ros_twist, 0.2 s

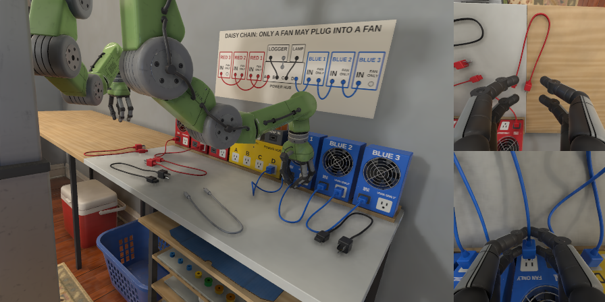R 583 -276 47, 22 0 -98, -1 100 0, 0, tips 18 -6 146, 18 4 147, -18 16 146, -18 -18 146. L 370 454 155, 8 0 -100, 0 100 0, 34, tips 18 25 147, 18 -25 147, -18 -25 147, -18 25 147. Base. Camera -188 -612 344, 74 62 -26, 65 -75 9

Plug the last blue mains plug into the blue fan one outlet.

right_twist: {linear: {x: 0.017, y: -0.005, z: 0.000}, angular: {x: -0.01, y: -0.22, z: 0.04}}
right_gripper: {position: 0.000}
right_thumb: {thumb_x: -0.001, thumb_y: 0.007, thumb_z: -0.003}
right_index: {index_x: 0.000, index_y: -0.006, index_z: -0.006}
right_middle: {middle_x: 0.000, middle_y: -0.006, middle_z: -0.006}
right_ring: {ring_x: 0.000, ring_y: 0.010, ring_z: -0.005}
left_twist: {linear: {x: 0.000, y: 0.000, z: 0.000}, angular: {x: 0.00, y: 0.00, z: 0.00}}
left_gripper: {position: 0.034}
left_thumb: {thumb_x: 0.000, thumb_y: 0.000, thumb_z: 0.000}
left_index: {index_x: 0.000, index_y: 0.000, index_z: 0.000}
left_middle: {middle_x: 0.000, middle_y: 0.000, middle_z: 0.000}
left_ring: {ring_x: 0.000, ring_y: 0.000, ring_z: 0.000}
cmd_vel: {linear: {x: 0.000, y: 0.000}, angular: {z: 0.00}}
